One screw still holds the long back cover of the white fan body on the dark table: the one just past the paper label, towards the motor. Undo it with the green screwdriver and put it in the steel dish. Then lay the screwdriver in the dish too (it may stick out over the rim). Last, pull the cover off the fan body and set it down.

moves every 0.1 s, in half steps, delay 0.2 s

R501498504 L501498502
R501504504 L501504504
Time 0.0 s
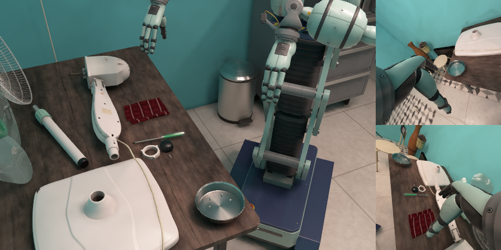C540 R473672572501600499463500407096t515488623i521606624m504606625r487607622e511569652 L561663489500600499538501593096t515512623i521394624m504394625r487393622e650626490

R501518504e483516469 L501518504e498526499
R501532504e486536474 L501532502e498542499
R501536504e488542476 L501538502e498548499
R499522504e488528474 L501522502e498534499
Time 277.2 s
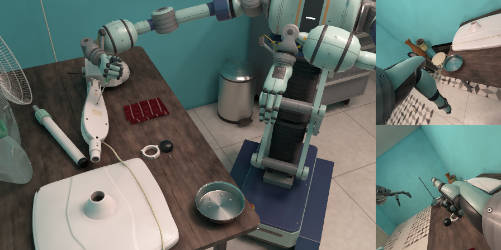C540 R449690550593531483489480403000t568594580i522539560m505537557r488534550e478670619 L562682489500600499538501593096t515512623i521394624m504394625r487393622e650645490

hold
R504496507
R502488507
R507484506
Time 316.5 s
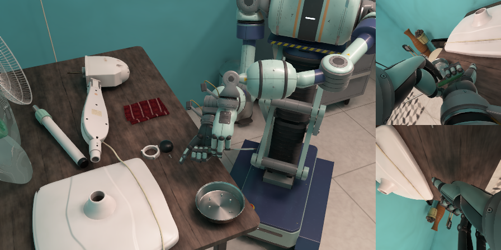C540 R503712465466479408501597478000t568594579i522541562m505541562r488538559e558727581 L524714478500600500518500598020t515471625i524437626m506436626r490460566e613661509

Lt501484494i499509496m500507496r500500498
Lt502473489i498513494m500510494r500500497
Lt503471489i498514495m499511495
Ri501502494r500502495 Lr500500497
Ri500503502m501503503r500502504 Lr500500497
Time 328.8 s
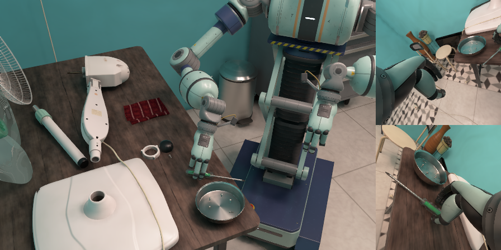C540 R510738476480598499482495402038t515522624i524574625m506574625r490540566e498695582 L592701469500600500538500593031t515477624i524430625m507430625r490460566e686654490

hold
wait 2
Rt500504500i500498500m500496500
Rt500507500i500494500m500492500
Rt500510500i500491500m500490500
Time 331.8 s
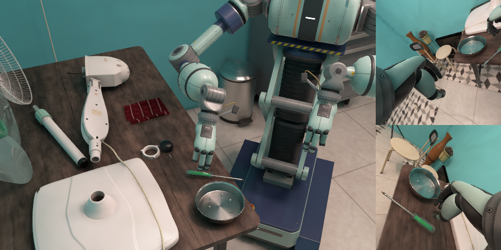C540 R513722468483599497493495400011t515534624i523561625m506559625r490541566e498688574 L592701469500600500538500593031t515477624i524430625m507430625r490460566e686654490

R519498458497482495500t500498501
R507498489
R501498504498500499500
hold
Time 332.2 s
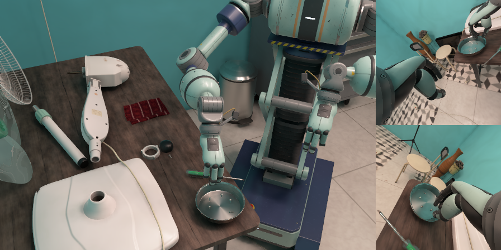C540 R520721453490599494513495401012t515534624i524560626m506560625r490541566e505685563 L593701469500600500538500593031t515477624i524430625m507430625r490460566e686654490

hold
hold
R496494515500504500500t500497500i500503500m500503501
R490490530502510501500t500493500i500507500m500507501
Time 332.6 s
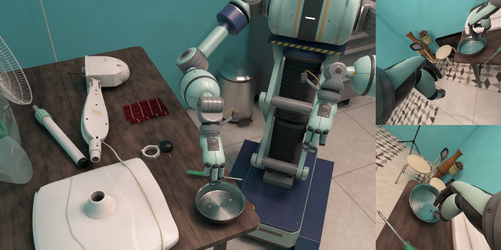C540 R520721454491599493513494401012t515533624i524560626m506560625r490541566e505685563 L592701469500600500538500593031t515477624i524430625m507430625r490460566e686654490

R487490542502514499500t500490500i500510500m500510500
R483490547502518499500t500489500i500511500m500511500
R480490553502520499500t500491500i500508500m500509500
R479494555502520499500i500505500m500505500
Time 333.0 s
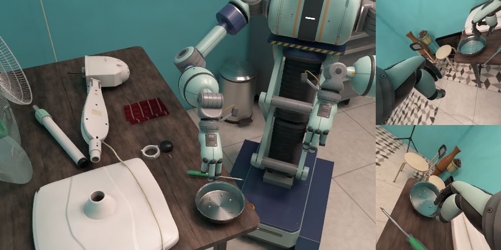C540 R518720459490599494507495400024t515527624i524567626m506567626r490541566e502686567 L592701469500600500538500593031t515477624i524430625m507430625r490460566e686654490

R481498555502520499500
R482502551504518501500
R485502542504516501500
R489502532502512499500
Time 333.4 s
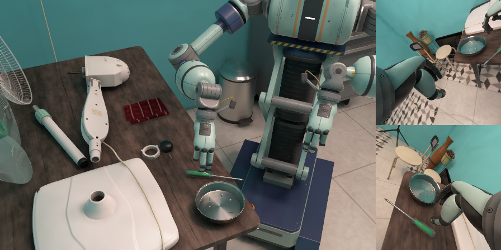C540 R513719470491600497492496400041t515519624i524575626m506575625r490541566e497688575 L592701469500600500538500593031t515477624i524430625m507430625r490460566e686654490

R493500519
hold
hold
hold
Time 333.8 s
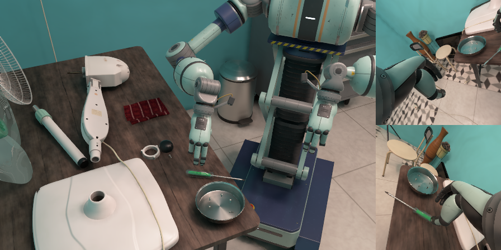C540 R511720476491600499483498401042t515519624i524575626m506575625r490541566e495688580 L592701469500600500538500593031t515477624i524430625m507430625r490460566e686654490

R501500502 L501500502
R501508502e508508484 L501508502e492516498
R501524502e508526484 L501524502e492532498
R501540502e508542484 L501540502e490546497
R501546502e510548484 L501546502e490552497
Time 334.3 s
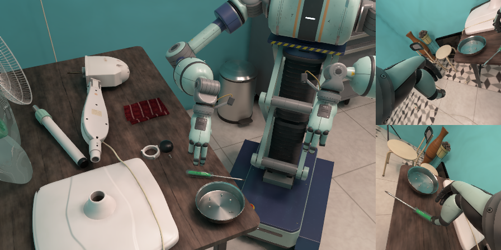C540 R511721476491600500483498401042t515519624i524575626m506575625r490541566e495689580 L593701469500600500538500593031t515477624i524430625m507430625r490460566e686655490

R501544502e510546486 L501544502e490550499
R501536504e508540484 L501536504e490544497
R501522504e508530484 L501522504e490534497
R501504502
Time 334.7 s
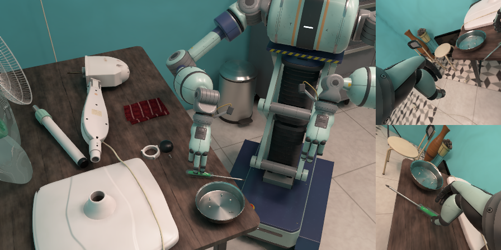C540 R511731476491600500483498401042t515519624i524575626m506575625r490541566e495698580 L593711469500600500538500593031t515477624i524430625m507430625r490460566e686664490

hold
hold
hold
hold
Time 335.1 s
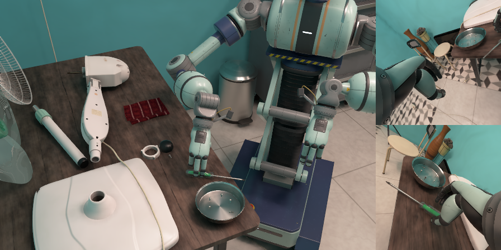C540 R511734476491600500483498401042t515519624i524575626m506575625r490541566e495702580 L593714469500600500537500593031t515477624i524430625m507430625r490460566e686668490

R501512502t500503500i500497500m500497500
R501524502t501507499i499496499m500497499r500500499
R501526502t500502500i500498500m500499500r500499500
R501520502t500504500i500497500m500498500
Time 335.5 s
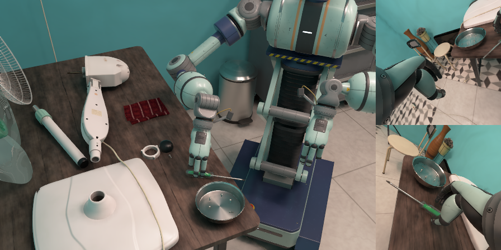C540 R511736476491600500483498401039t515520624i524574626m506574625r490541566e495702580 L593714469500600500538500593031t515477624i524430625m507430625r490460566e686668490

R501516502t501511498i500494499m500494499r500500498
R501512502t500499500i499500500m500499500r500501500
R501508504i500502500
R501504504r500500501
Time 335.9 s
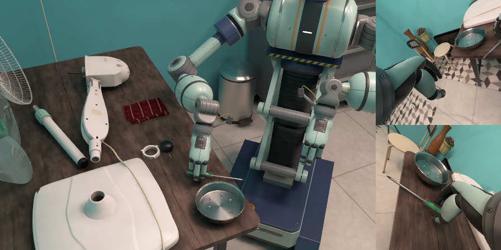C540 R511740476491600500483498401026t516528623i524568625m506569624r490540565e496704581 L593714470500600500538500593031t515477624i524430625m507430625r490460566e686668490

Ri501503501
Ri501503500
Ri501504501
Rt500498501
R499502502t500501501i500501501m500499501
R498500499t500505500i500497500m500495500
R496500499t500508500i500492500m500492500
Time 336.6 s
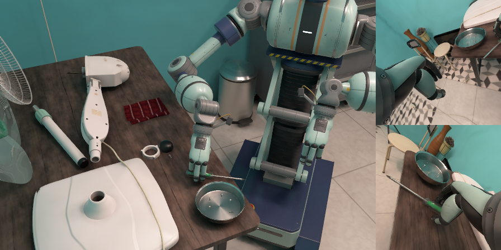C540 R511740476491600499483498401035t515522624i524571625m506572625r490540566e496705582 L593714470500600500538500593031t515477624i524430625m507430625r490460566e686668490

Rt500507500i500495500m500494500
R499498502t500505500i500495500m500495500
Rt500501500i500499500m500499500
Rt500509497i499496499m500495498r500500499
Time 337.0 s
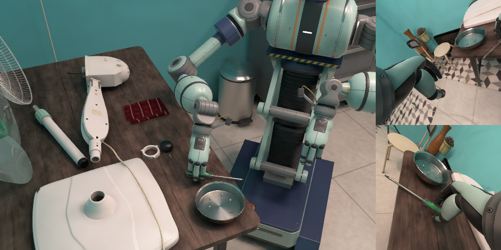C540 R510740476491600499483498401023t515528625i524566626m506565626r490540566e496704581 L593714469500600500538500593031t515477624i524430625m507430625r490460566e686668490

Rt501518494i499492497m500492496r500500497
Rt502523492i498489497m500489495
Rr500500497
R501498502t501511496i499492498m499493498r500500497
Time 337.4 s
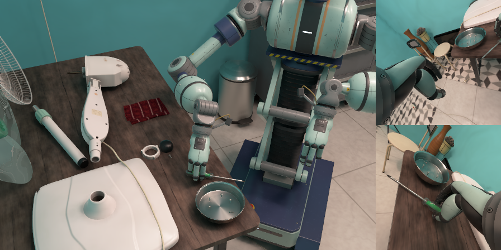C540 R510740476491600500483498401014t515533623i524563625m506562624r490540564e496704581 L593714469500600500538500593031t515477624i524430625m507430625r490460566e686668490

Rt500504499i499492497m499496499
R501494502t499504499i499492497m500496499r500500497
R501490502i499493498
R501484502t499502500i500497500m500499501r500501497
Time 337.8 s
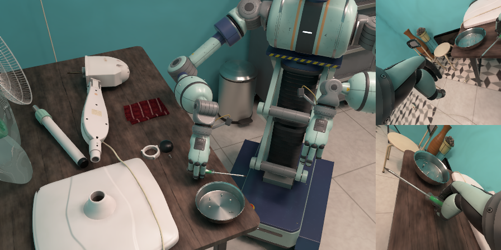C540 R510741476491600500483498401000t516545620i523555623m505553621r490540561e496704581 L593714470500600500538500593031t515477624i524430625m507430625r490460566e686668490

R501480502t499499501i500499500m500501501
R501474502t499497502i500500501m500502502r500501498
R501470502t499496502r500501498
R499472502t499497502i500501501m500502502r500501499
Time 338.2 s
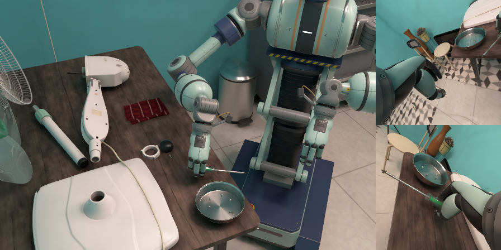C540 R510737476491600500483498401000t515542621i523555624m506553622r490541557e495703581 L593714470500600500538500593031t515477624i524430625m507430625r490460566e686668490

R499478502i501500500r500500501
R501488502r500500503
Rr500499504
Rt501500500i500499500
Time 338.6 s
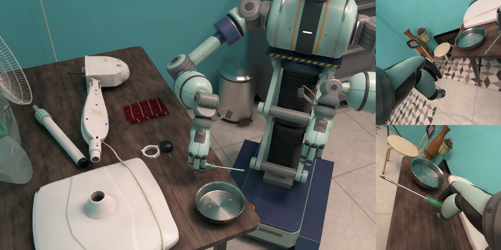C540 R510733476491600500484498401003t514538624i523557625m506555624r490542557e495702580 L593714470500600500538500593031t515477624i524430625m507430625r490460566e686668490

Rr500499503
R501496502r500499503
R502484501
R503474497500498500500r500500502
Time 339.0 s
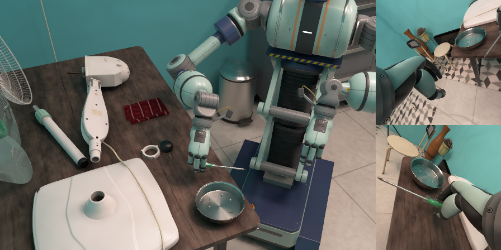C540 R510733476491600500483498401004t515538624i524556625m506555624r490541561e495701580 L593714469500600500538500593031t515477624i524430625m507430625r490460566e686668490

R508470486500494500500
R514474477501490498500
R520480464499484498500i499500500r500500501
R523486450499478498500
